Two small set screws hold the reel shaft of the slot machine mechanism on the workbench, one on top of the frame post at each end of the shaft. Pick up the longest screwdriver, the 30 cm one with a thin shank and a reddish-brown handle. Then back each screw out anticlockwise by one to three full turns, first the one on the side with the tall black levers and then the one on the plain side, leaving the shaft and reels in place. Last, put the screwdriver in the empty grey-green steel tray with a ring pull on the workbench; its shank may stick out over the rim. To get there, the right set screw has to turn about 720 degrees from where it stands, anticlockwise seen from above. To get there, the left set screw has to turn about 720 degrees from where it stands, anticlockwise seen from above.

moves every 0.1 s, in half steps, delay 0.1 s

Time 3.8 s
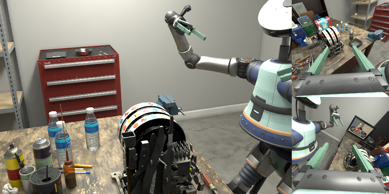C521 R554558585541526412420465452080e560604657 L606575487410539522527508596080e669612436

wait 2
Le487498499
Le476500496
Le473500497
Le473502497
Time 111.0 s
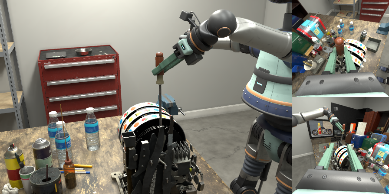C521 R534562540473505404404500527044e566578664 L504562460431562539556512582022e609550456

L459510442511412488500
L467514447507412487500
L480516457501412490500
L491514469493414493500
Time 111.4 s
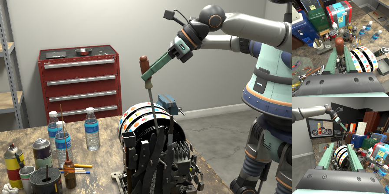C521 R534562540473505404404500527044e566578664 L495562448425566498497500600022e608543462

L505512483487416499500
L515508492483412503500e455492573
L530504501482414510500e454510566
L541502509482416516500e457520566
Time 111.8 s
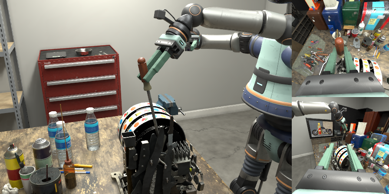C521 R534562540473505404404500527044e566578664 L496562444442564450439506579022e601537476

L551502518482422522500e462522563
L556504528482426527500e462526563
L559508537482430530500e468534560
L561512546483436533500
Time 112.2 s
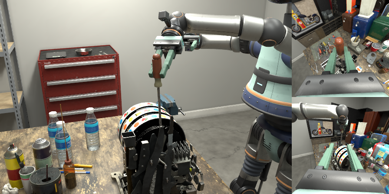C521 R534562540473505404404500527044e566578664 L507560448473548417405501531022e593541489

L557516548485444533500
L551520542488454530500
L530516526493472519500
hold
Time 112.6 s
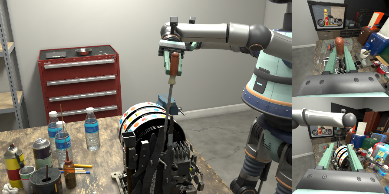C521 R534562540473505404404500527044e566578664 L519562457501534406402480491022e588546500

L500508500
hold
L497508500501502499500
L494502497500508497500
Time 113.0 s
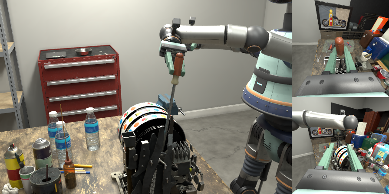C521 R534562540473505404404500527044e566578664 L521562459505533406404476487022e587547501

L493496493498514496500
L496490493498518496500
L496484496498518496500
L483480486502530486500
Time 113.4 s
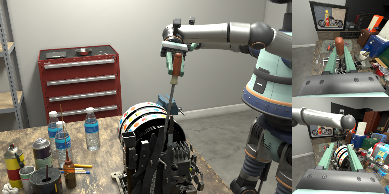C521 R534562540473505404404500527044e566578664 L520562458497532405402478495022e590543496

L464482474506548476500
L460486470508564471500
L463494481505572474500
L469496492502578480500
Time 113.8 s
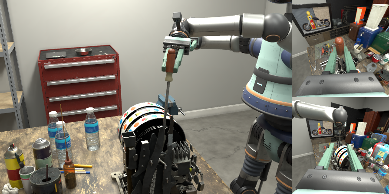C521 R534562540473505404404500527044e566578664 L514558453472538412404493528022e598535483

L475500501501582482500
L483502506500586483500
L490502510498588487500
L498500514497580492500e576528426
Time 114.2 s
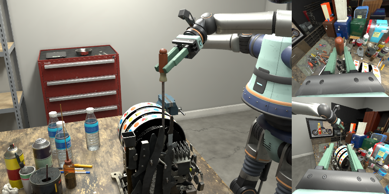C521 R534562540473505404404500527044e566578664 L508558452431545443438505578022e615533462

L503500517496574493500e562532443
L506502520493568496500e545538455
L509504520491566497500
L512502522489564497500
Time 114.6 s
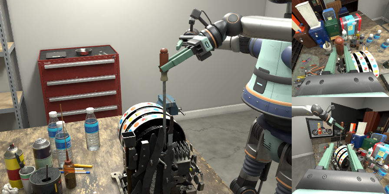C521 R534562540473505404404500527044e566578664 L508558456413547486489510599022e629540448

L515502525486564498500
L521506528483566498500
L525508529480572498500
L533508529479576499500
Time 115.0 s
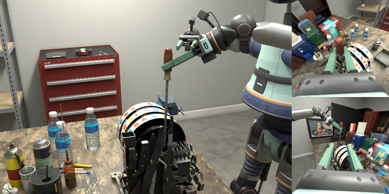C521 R534562540473505404404500527044e566578664 L512559461416549522536519592022e630549443

L543512530476584499500
L550516525473586499500
L556520522469586501500
L553520517470576502500
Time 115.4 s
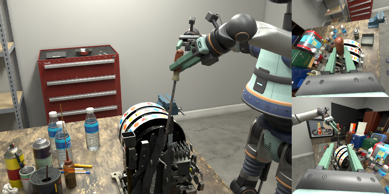C521 R534562540473505404404500527044e566578664 L521562466441557557580532551022e620554447

L546518510475564501500
L533516503479548499500
L517508502487526499500
hold
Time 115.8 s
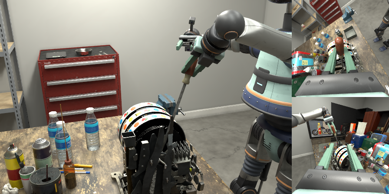C521 R534562540473505404404500527044e566578664 L530566469470568567592538502022e608551457

L501500499
hold
hold
L495504506
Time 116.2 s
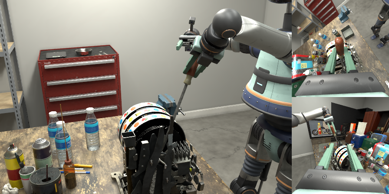C521 R534562540473505404404500527044e566578664 L531566469473569567593538498022e606550459

L492510509
L495512506
L499510501
L503508500
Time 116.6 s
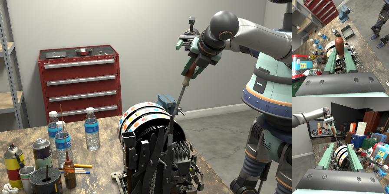C521 R534562540473505404404500527044e566578664 L530568470473569567593537498022e606551459

L506506500
L508504500
L508504497
L508504494
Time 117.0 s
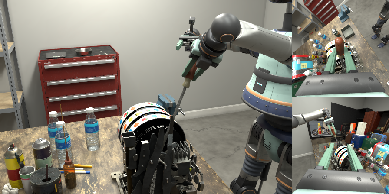C521 R534562540473505404404500527044e566578664 L530569470472569567592539498022e609552456

L507504496
L504502496
L504502496
hold
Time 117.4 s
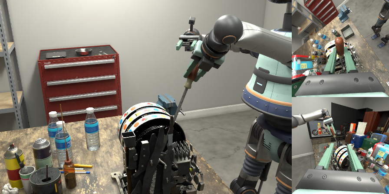C521 R534562540473505404404500527044e566578664 L532569469472569567592539498022e610553455

hold
hold
L479494499507480493500
L455486498514458488500
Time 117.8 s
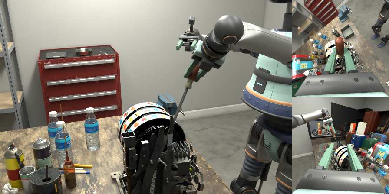C521 R534562540473505404404500527044e566578664 L531569469472568567592539500022e610553454

L438482493519444485500
L430482484521436484500
L426484474522430482500
L423488468519424482500
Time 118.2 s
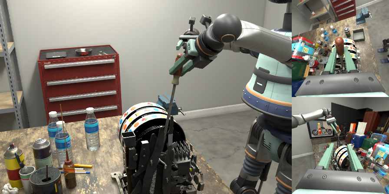C521 R534562540473505404404500527044e566578664 L518564467451562561586527543022e609552455

L425496463516420483500
L429500458515418484500
L439504448517416485500e504474507
L447508442515414487500
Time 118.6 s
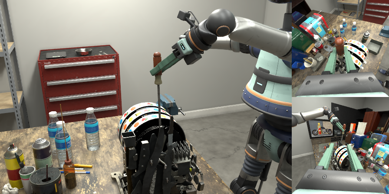C521 R534562540473505404404500527044e566578664 L503562459430562535551510586022e609550456

L457512440511412488500
L469516446505412489500
L480516457498414490500
L491516469494412492500
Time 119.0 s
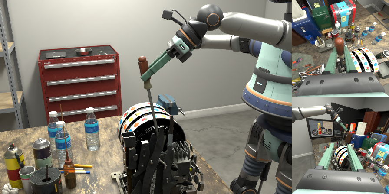C521 R534562540473505404404500527044e566578664 L495562447425566492489500599022e608543461

L504512482489414497500
L517508491483414503500e458490573
L531504502482416510500e457510563
L541502509482416516500e457520566
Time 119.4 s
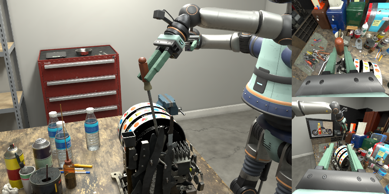C521 R534562540473505404404500527044e566578664 L497562444445563445433507574022e601537475

L551502518482420522500e459522566
L557504527481426526500e462526563
L561508538482430530500e466532559
L561512544483436533500
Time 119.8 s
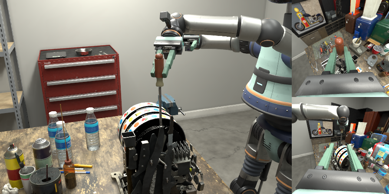C521 R534562540473505404404500527044e566578664 L509561449477546414403499525022e593540489

L558516546484444532500
L552514544488454527500
L533510529493472516500
L513506510499488504500
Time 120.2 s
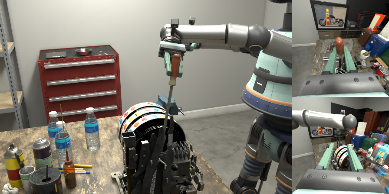C521 R534562540473505404404500527044e566578664 L520563458503533406403477489022e588546499

L504502501
L501502501501500499500
hold
hold
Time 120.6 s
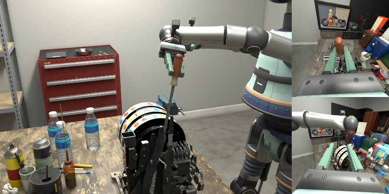C521 R534562540473505404404500527044e566578664 L520563459504533406404476487022e587547501

L499496499500508497500
L494492497500514494500
L496486499500516494500
L496482499498518496500
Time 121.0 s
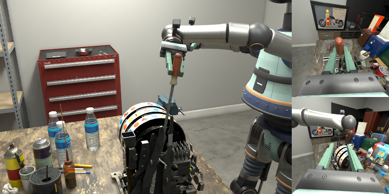C521 R534562540473505404404500527044e566578664 L520562458499533406403479494022e589545498

L478480485502532486500
L462482470506550476500
L460488470506564473500
L466492481505574474500
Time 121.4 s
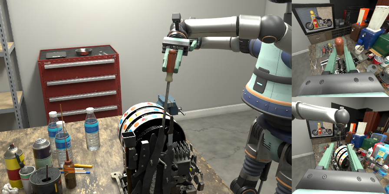C521 R534562540473505404404500527044e566578664 L514559454476537410403491522022e595537488

L470496494504580479500
L475498501501584482500
L482502505498588484500
L490502510498588487500e589520408
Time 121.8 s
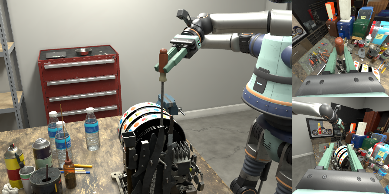C521 R534562540473505404404500527044e566578664 L508558453435544438432504574022e610532467

L499500516497580492500
L505500518496572496500
L506502520493568496500
L509502520490566496500
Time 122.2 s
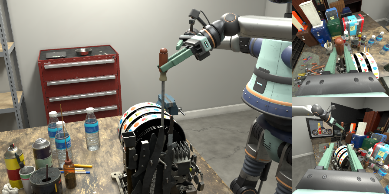C521 R534562540473505404404500527044e566578664 L508558456414547482484509598022e626538450

L512502522489562497500
L515504525486562498500
L519504526483566498500
L526506528482570496500
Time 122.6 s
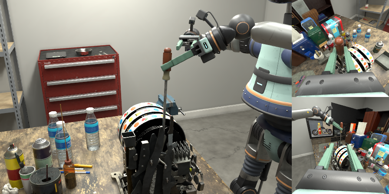C521 R534562540473505404404500527044e566578664 L511559461415549518530518594022e630547444

L532508527480574498500
L543512530476584499500
L552516527472588501500
L556518522470586502500
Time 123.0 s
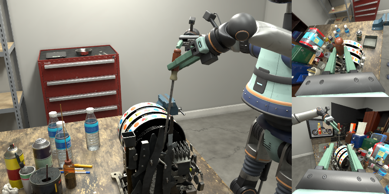C521 R534562540473505404404500527044e566578664 L519561466437556554576530558022e623553445

L553520517470576502500
L544518509475564501500
L533514503479548499500
L517508502487524499500
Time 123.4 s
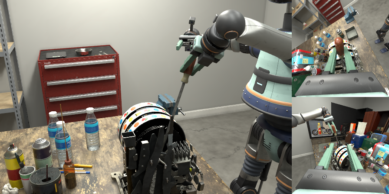C521 R534562540473505404404500527044e566578664 L529565469468566568592538506022e610551455

L506502500
hold
hold
L496504499
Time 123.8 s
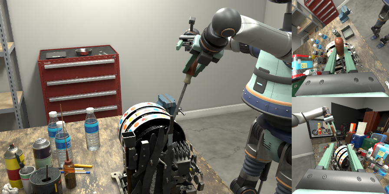C521 R534562540473505404404500527044e566578664 L531566469473569567593537499022e606550459

L491510497
L494512497
L497510497
L503508500
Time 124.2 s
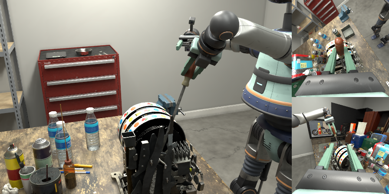C521 R534562540473505404404500527044e566578664 L529568469473569567593537499022e605550460

L504506501
L507504498
L508504497
L508504494
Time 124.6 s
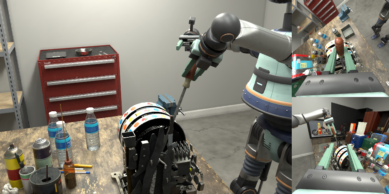C521 R534562540473505404404500527044e566578664 L530569469472569567592538499022e607552458

L505502494
L505502494
hold
hold
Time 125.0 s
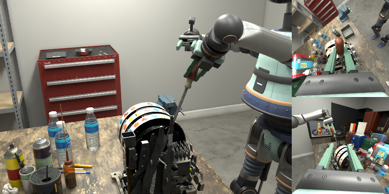C521 R534562540473505404404500527044e566578664 L531569468472569567592539498022e609552456

L500502497
hold
L501502499497500497500
hold
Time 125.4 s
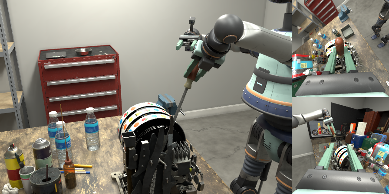C521 R534562540473505404404500527044e566578664 L531569468472569567592539498022e608552456

L497502500500496497500
L480496501505482494500
L462490500512464490500
L446484496518450487500
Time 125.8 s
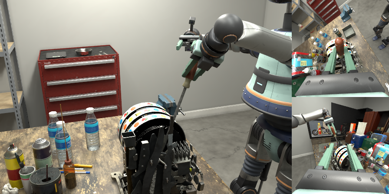C521 R534562540473505404404500527044e566578664 L529568468468567567593537507022e608552456

L439484486521442487500
L433484481522436485500
L430488475519434485500
L430494472517430485500
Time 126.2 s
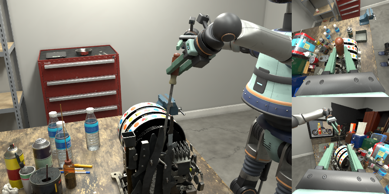C521 R534562540473505404404500527044e566578664 L516564465448562559584524550022e608552456

L433498467515426484500
L439502459514426485500
L446504455512426487500e505478510
L456508453511428488500e505476513
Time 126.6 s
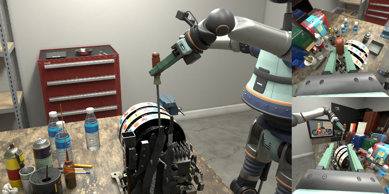C521 R534562540473505404404500527044e566578664 L502562458429562533548508587022e609550457

L468510456508438491500e499478516
L482510472504462496500
L493508487
hold
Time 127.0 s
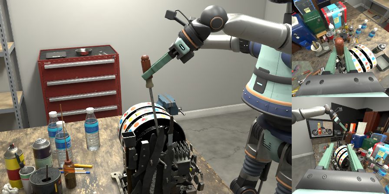C521 R534562540473505404404500527044e566578664 L497562451424564510514502599022e609545459

hold
R491498495501502499504 L503482506500506503500
R481496491501506499500 L507452510500510506500
R474492487501508499500 L514416511500512511500
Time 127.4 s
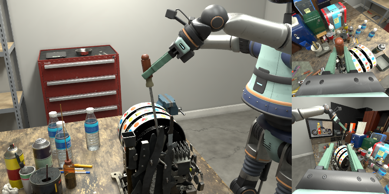C521 R533562539472506404404500528047e565578664 L497560451424563511516502599022e609545459

R470490485500508497500 L523400513500512514500
R468490484500508497500 L531396505500508514500
R468492481501508496500 L534398502502504516500
R470490482503508497500 L530404512502502516500
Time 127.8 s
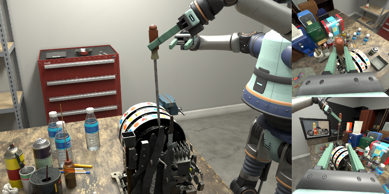C521 R526560536467507406406502533048e562579659 L503539453419556517523503597022e611539460

R468490484501508499500 L519418529502502513500
R467492485500510497500 L497450561
R466492484501510496500 L476482587
R467492485501508496500 L466502597
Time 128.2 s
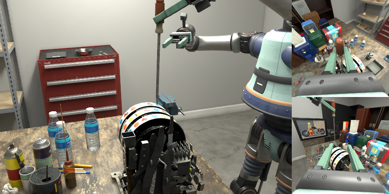C521 R519558532461509408408504539048e558579653 L505525462415550519524504597022e615534461

R468492484500508497500 L466502597501500499500
R470492482501510499500 L467500599e474480547
R468490484501508499500 L466500597
R468490484500508497500 L467502596500500497500
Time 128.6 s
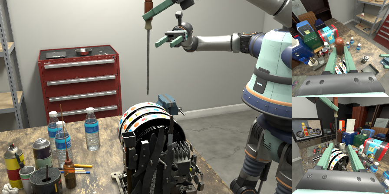C521 R512556528455511411411505545048e555578646 L497525484416550519523503597022e610530469

R468492484501508496500 L467506593
R468492484501510496500 L464526579501500496500
R468492484501510499500e491484469 L462550555504498493500
R467492483501508499500 L461574518507498490500
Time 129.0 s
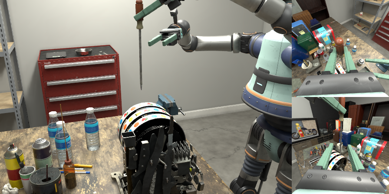C521 R505554525450512414414508551048e553576640 L490529502417553519523502597022e603529482

R467492483501508496500 L466588490508500488500
R468490481501510496500 L471598481510502487500
R471492484500508497500 L477592481507500487500
R477492489501506499500 L484572488504500490500
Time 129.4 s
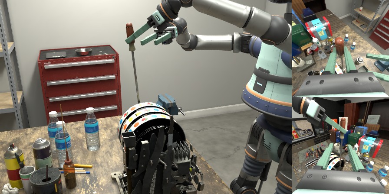C521 R498552521445515418418509556048e551573633 L482548501422559522523494597022e596538485

R486494495500504500500 L493544496503500494500
R496498496500502500500 L501520499
R499500499 L501506499
hold
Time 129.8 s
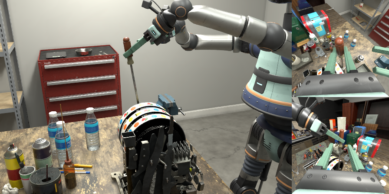C521 R496552520443515419419509558048e551572630 L481557499425562523523491597022e593543484

hold
L503508500
L507518501
L507520501
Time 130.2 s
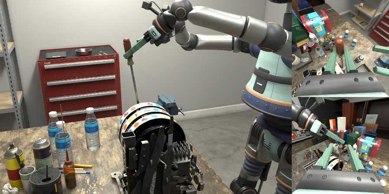C521 R496552520443515419419509558048e551572630 L481558500425562523523491597022e593543484

L506514503
L503510503
L501506501
L501508501
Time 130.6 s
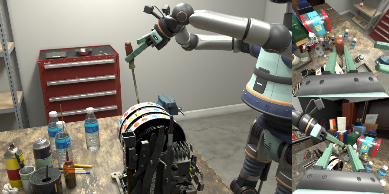C521 R496551520443515419419509558048e551572630 L482561500424561523523492597022e595543479

L500510500
hold
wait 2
L497506500
L494502500
